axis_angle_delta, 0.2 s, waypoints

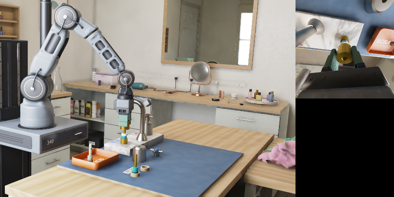R 385 177 134, 0 0 -100, 32 -95 0, 38. Base. Camera 1169 -1075 470, -47 87 -15, 87 48 5

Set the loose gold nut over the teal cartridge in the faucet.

position: 0.0 0.0 -4.2; rotation: 0.11 -0.21 -0.97 0.6; gripper: 0.0
base: 0.0 0.0 0.0
